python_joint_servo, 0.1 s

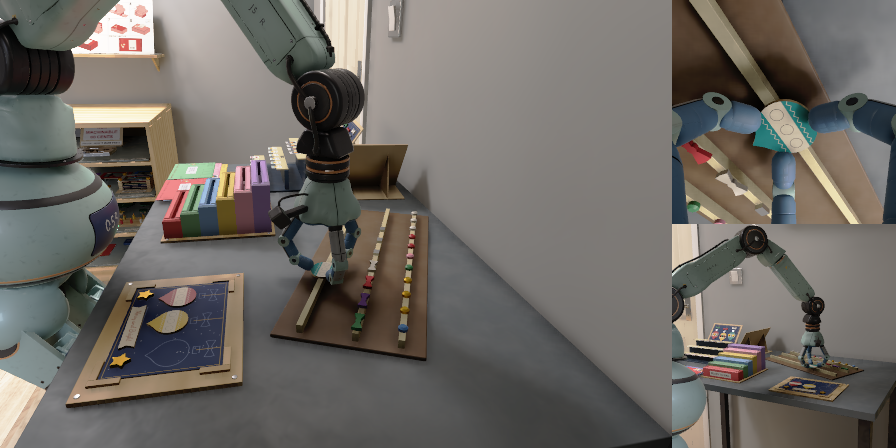R joints 33 44 88 7 41 -136, 446 -309 18, 0 0 -100, -13 99 0, 36, tips 0 -26 132, 23 14 132, -22 12 133. Torso joints 257. Base. Camera 349 -848 336, 18 90 -40, 98 -19 2
arm.servo_j([0.576, 0.760, 1.544, 0.129, 0.718, -2.368])
arm.gripper.move(0.036)
arm.move_thumb(0.000, -0.026, 0.132)
arm.move_index(0.023, 0.014, 0.132)
arm.move_middle(-0.022, 0.012, 0.133)
torso.move(0.257)
base.move(0.000, 0.000, 0.000)

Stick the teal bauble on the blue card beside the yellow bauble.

arm.servo_j([0.577, 0.750, 1.546, 0.129, 0.725, -2.368])
arm.gripper.move(0.021)
arm.move_thumb(0.000, -0.020, 0.129)
arm.move_index(0.014, 0.008, 0.128)
arm.move_middle(-0.014, 0.008, 0.128)
